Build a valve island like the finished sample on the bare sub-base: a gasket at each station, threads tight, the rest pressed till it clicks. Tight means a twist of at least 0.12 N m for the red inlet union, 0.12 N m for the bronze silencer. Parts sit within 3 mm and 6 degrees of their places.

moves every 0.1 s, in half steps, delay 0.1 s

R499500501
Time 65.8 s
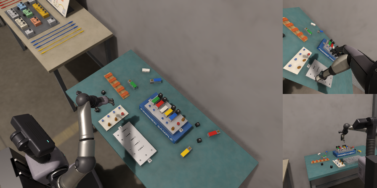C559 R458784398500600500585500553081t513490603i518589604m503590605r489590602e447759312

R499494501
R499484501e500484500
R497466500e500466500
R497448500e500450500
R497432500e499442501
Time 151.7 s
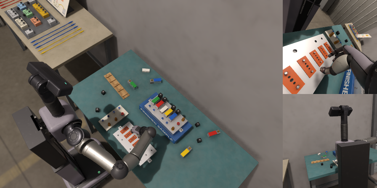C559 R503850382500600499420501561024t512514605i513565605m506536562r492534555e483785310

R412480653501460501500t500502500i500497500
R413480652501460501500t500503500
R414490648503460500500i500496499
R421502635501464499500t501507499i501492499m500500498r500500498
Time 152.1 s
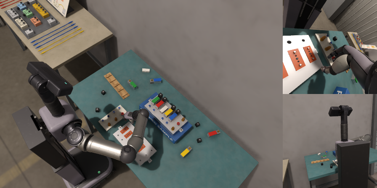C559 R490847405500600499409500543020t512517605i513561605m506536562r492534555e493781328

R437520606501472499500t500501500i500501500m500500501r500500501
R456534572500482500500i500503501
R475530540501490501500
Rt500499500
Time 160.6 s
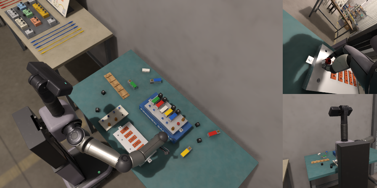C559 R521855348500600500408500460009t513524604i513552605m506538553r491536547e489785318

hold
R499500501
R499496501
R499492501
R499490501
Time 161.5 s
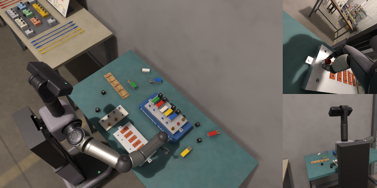C559 R521854348500600500408500460009t512524604i513552605m506538553r491536547e488785317

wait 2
R499498501
hold
R500500503
R500502503
R499504501
R499504501
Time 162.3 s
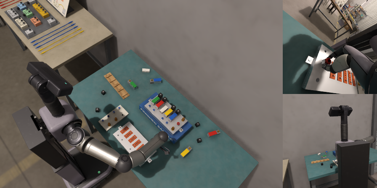C559 R522854348500600500408500460009t512524604i513552605m506538553r491536547e489785318

R497506500
R499508501
R497508500
R499506501
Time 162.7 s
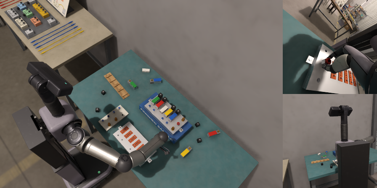C559 R522855348500600500408500460009t513524604i513552605m506538553r491536547e489785318

hold
hold
R499506501
R499508501
R499512501
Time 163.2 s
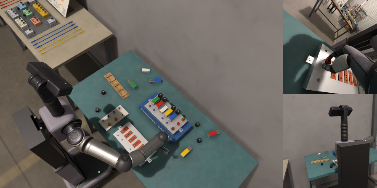C559 R522855348500600500408500460008t513524604i513552605m506538553r491536547e489785318

hold
hold
hold
hold
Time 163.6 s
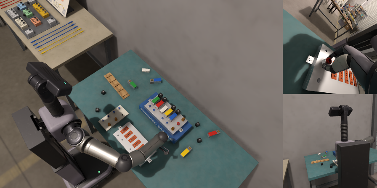C559 R521855348500600500408500460008t513524604i513552605m506538553r491536547e489785318

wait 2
R500504500
hold
R499502501
R497500503
hold
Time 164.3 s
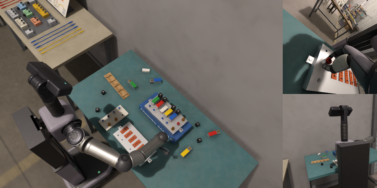C559 R521855348500600500408500460008t512524604i513552605m506538553r491536547e489785318

R499500504
R500498503t502515496i502487496
hold
R501498501
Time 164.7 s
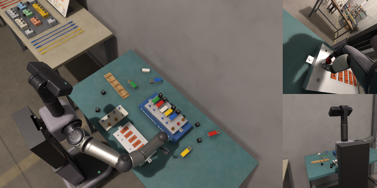C559 R521855348500600500408500460008t513524604i513552605m506538553r491536547e489785318

R503498500
R501500499
R499502499
R497504500
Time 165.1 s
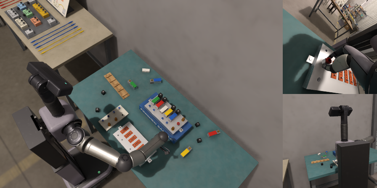C559 R522855348500600500408500460008t513525604i513553606m506538553r491536547e489785318

R497506500
hold
R499504499
hold
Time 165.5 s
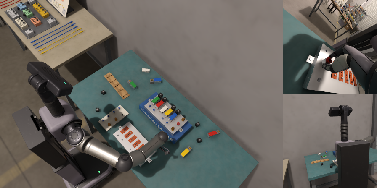C559 R522855348500600500408500460008t513525604i513553606m506538553r491536547e489785318

R499500499
R498500496
hold
R494498497
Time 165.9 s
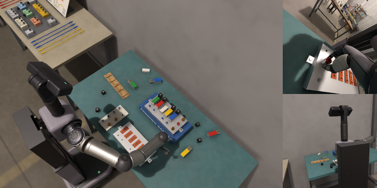C559 R522855348500600500408500460008t513525604i513553606m506538553r491536547e489785318

R493500499
R493498499
R496496502
R497496503
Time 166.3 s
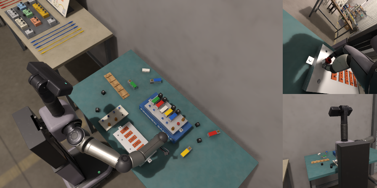C559 R521855348500600500408500460008t512525604i513553606m506538553r491536547e488785317

R499500501
R499504501
R500506500
R499508501
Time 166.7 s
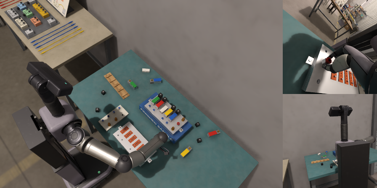C559 R521855348500600500408500460008t513525604i513553606m506538553r491536547e489785317

R497506500
R497506500
R497508500
R499508499499500501500
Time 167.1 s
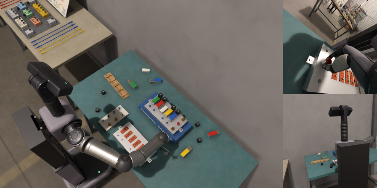C559 R521856348500600500408500460009t513524605i513552605m506537553r491536547e489785318

R500508500
R500508500499500504500
hold
R499506499
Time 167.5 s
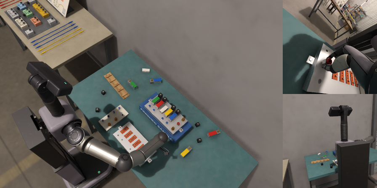C559 R521856348499600500408499460008t513524605i513552605m506537553r491536547e489785319

R499504499499500501500
R499504499499500501500
hold
hold
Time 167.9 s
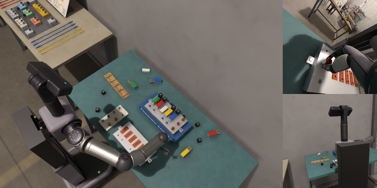C559 R521856348498600499408498460008t513524605i513552605m506538553r491536547e489785319

hold
R499502499
hold
R499500499
R497498500
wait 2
R499498501
hold
R500502503
hold
R499504501
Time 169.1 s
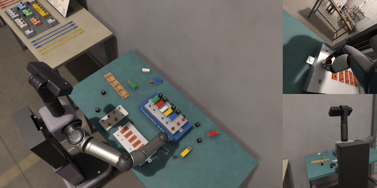C559 R521856348498600499408497460008t513524605i513552605m506537553r491536547e490785319

hold
R499504504
R500504503
R500502503
R503500500
hold
R500498500
R499498499
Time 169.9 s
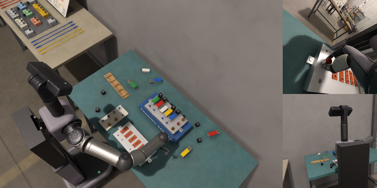C559 R521856348498600499408497460008t513525604i513553606m506538553r491536547e490785320

R500500497
R501502499
R501504499
hold
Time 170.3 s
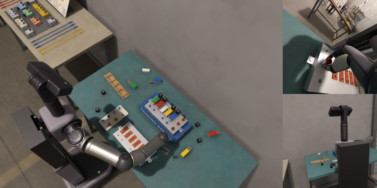C559 R522856348498600499408497460008t512525604i513553606m506538553r491536547e490785319

R499504499
R500504497
R501506499
R500506500
hold
R499508501
hold
R500506500
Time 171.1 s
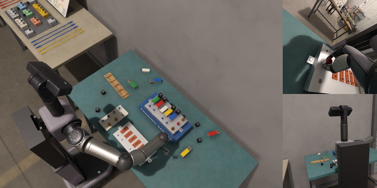C559 R521856348498600499408498460008t512525604i513553606m506538553r491536547e490785320

R500504500
R499504501
R499506501499500501500
hold
R499504499
hold
R497500497
R496502496
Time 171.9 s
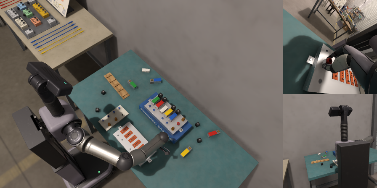C559 R521856348497600499408497460008t513525604i513553606m506538553r491536547e490785320

R496500496
R494498497
R491500497
R491498497
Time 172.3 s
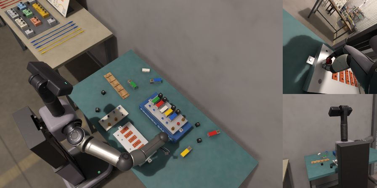C559 R521856348497600499408497460009t512524605i513552606m506537553r491536547e490785319

R494498500
R499500501
R499502501
R499504501
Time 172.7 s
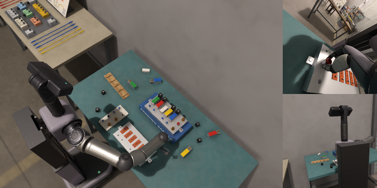C559 R521856348497600499408497460009t513523605i513552605m506537553r491536547e489785319

hold
R497506500
R494504500
hold
R496500504
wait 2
R497498503
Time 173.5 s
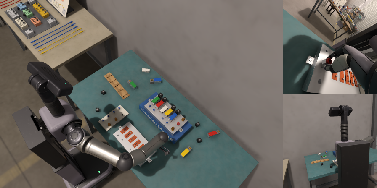C559 R521856348497600498408497460009t513523605i513551605m506537553r491536547e490785320

R497498506
R499498507t500515495i502488496
R500496506
R502498504
R497502506
R496504504
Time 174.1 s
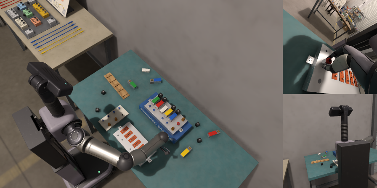C559 R521856348497600498408497460008t513525604i513553606m506537553r491536547e490785320

R496506502
R496506502
R496508502
hold
hold
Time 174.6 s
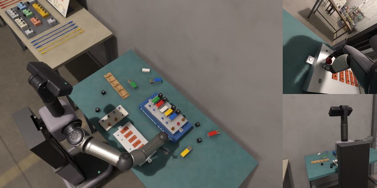C559 R521857348497600498408497460008t513524604i513552605m506537553r491536547e490785320

R499506501
hold
R499504501
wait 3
R499498501
hold
hold
R499500501
hold
R499500501500506500500t500517495i503483494
R499500501500528500500t500518494i503482493
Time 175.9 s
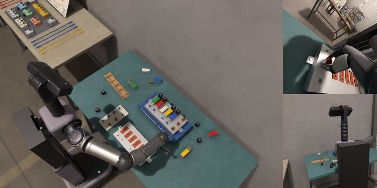C559 R521856348497600498408497461008t513525604i513552606m506537553r491536547e490785320

R499500501500556500500
R499502501500594500500
R499500501500622500500t502518494
R497500503500642500500
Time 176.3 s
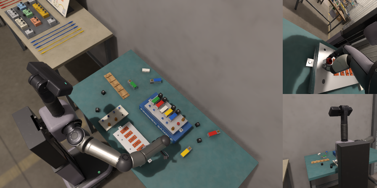C559 R521857348497600499401497489008t511525604i513552605m506537553r491536547e489785319

R500500503500650500500
R500500503500654500500
R500500503501656501500
R500502503503656500500
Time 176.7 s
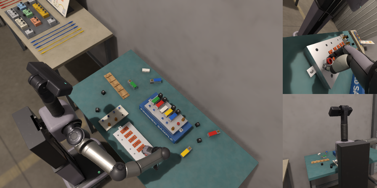C559 R521857348498600501427498568008t511525604i513552605m506537553r491536547e479788304

R500502503503656500500e383544402
R500502503503656500500
R501500501503654500500
R501500501503646500500
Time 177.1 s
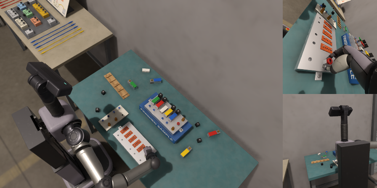C559 R521857348499600502488498599008t511525604i513552605m506537553r491536547e466793294

R503500500501636499500t504518494
R501500499503626497500
R500500500503618497500e451496481
R499500501503616497500e456530488
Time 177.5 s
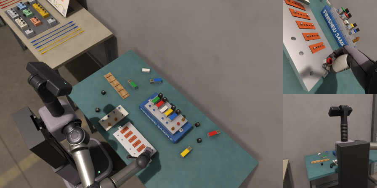C559 R521857348501600501562499579007t512525604i513553605m506537553r491536547e451794286

R499502501503622497500e470560499
R500502503501632499500
R501500501501644496500
R501500501501652496500
